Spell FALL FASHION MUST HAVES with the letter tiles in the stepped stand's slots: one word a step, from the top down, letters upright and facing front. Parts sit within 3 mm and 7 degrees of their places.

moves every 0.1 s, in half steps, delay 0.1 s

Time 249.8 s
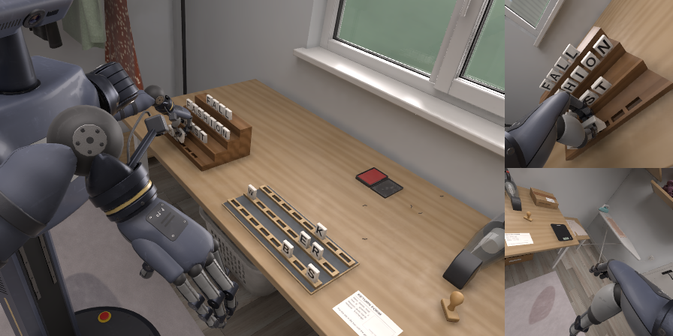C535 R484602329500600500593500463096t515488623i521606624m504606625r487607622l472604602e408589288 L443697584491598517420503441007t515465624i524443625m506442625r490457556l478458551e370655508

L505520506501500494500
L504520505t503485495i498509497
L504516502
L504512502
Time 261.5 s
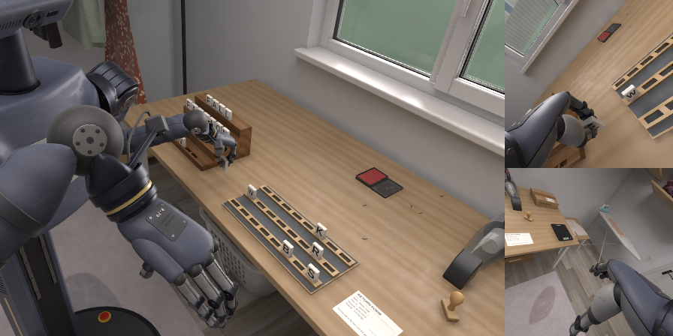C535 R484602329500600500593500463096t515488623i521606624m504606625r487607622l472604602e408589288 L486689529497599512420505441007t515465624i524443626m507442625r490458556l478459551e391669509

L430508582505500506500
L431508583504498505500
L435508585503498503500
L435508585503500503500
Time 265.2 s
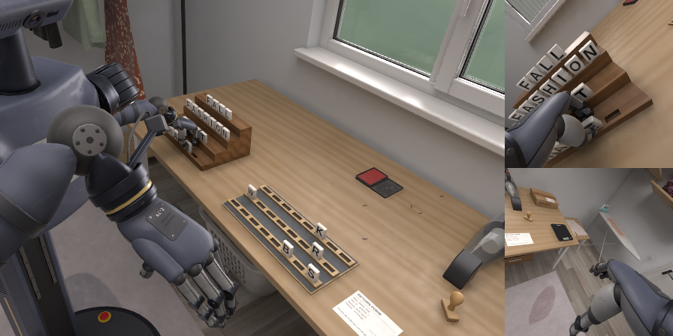C535 R484602329500600500593500463096t515488623i521606624m504606625r487607622l472604602e408589288 L451707577503600504420504440007t515465625i524443626m506443625r489457556l478458551e370654510

hold
hold
Lt501488497i498506498m500505498
Lt500496499i499502499m500502499
Lt500501500i500499500m500499500
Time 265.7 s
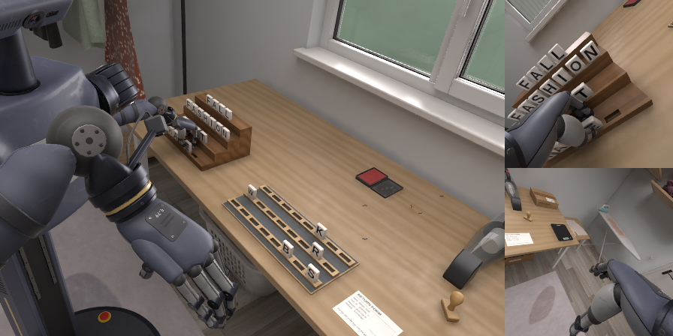C535 R484602329500600500593500463096t515488623i521606624m504606625r487607622l472604602e408589288 L451707577503600503420505440008t515465625i524443626m506443625r489457556l478458551e370654510

Lt500502500i501498500m500498500
Lt500503500i500497500m500497500
Lt500504500i500496500m500496500
Li500495500m500494500r500501502l501502502
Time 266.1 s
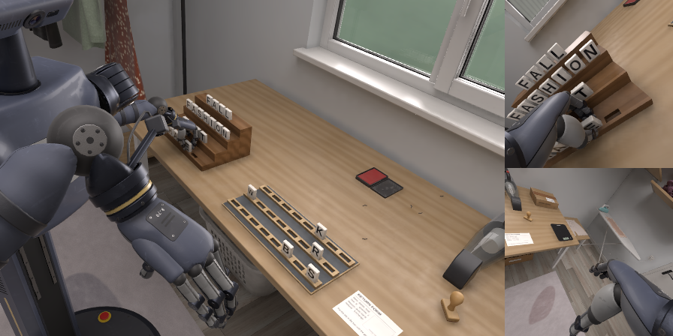C535 R484602329500600500593500463096t515488623i521606624m504606625r487607622l472604602e408589288 L451707577503600503420504440013t515468625i524440626m506441625r489457556l478458551e370654510

Li500496500m500494500r500502506l500501503
Lt500500499m500494501r500501504l500501504
Lm500494501r500501503l500501503
L504500502t500501500i499499500m500492501r500500502l501502504
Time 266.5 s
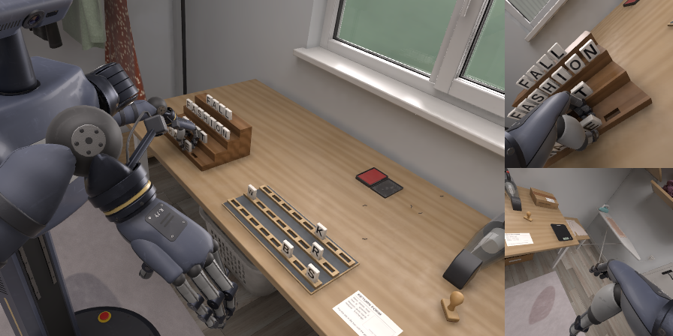C535 R484602329500600500593500463096t515488623i521606624m504606625r487607622l472604602e408589288 L451707577503600503420504440018t515471624i524436626m506439624r490459561l478459555e370654510

L504486502m500491501
L504468502m500491501r500500502l501501503
L506450498m500493501r500500502
L511440488r500500502e498492504
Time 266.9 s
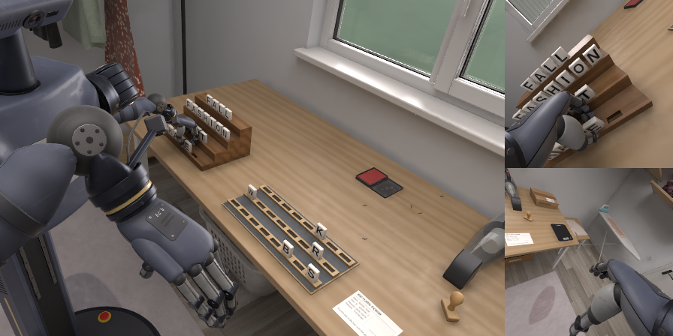C535 R484602329500600500593500463096t515488623i521606624m504606625r487607622l472604602e408589288 L451703577503600503420504440023t515472625i523435626m506432625r490459563l479461558e369653510

L524448466m500497501r500500502e508516488
L535468441t500501500i500498500m500502500l500499501e511524481
L547486421m500504500e511526481
L554496411e514528479
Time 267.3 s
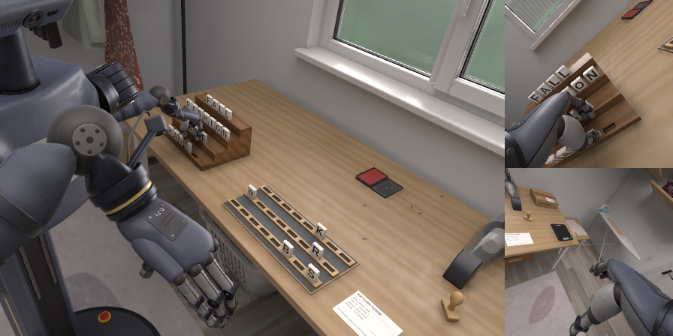C535 R484602329500600500593500463096t515488623i521606624m504606625r487607622l472604602e408589288 L457693567503600504420505440025t515472625i523434626m506430626r490459565l479461559e370655508

L556500407e521532478
L557502408e527534479
L558504410e535538482
L564502413499502498500
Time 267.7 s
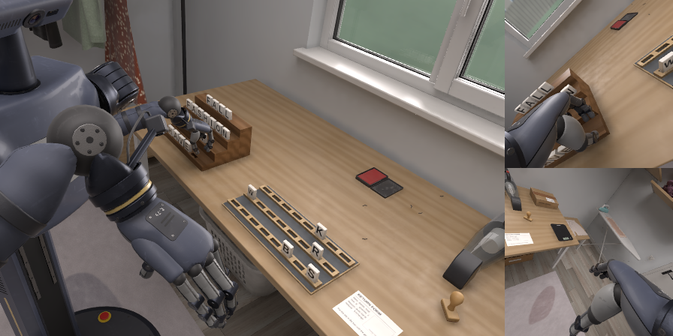C535 R484602329500600500593500463096t515488623i521606624m504606625r487607622l472604602e408589288 L469692547503600504420505440025t515473625i523433626m506433626r490459566l478461560e374662502

L573500421e552530510
L583500431e558512543
L588502440500500500500e572514545
L589504442e587526525
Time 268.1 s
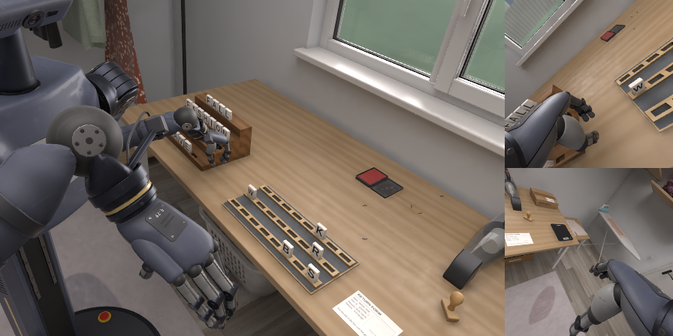C535 R484602329500600500593500463096t515488623i521606624m504606625r487607622l472604602e408589288 L485692531504600504420505441025t515473625i523433626m506433626r490459566l478461560e385669504

L584502435e591534504
L578500425e588534491
L569500417500500497500e584528484
L565500415
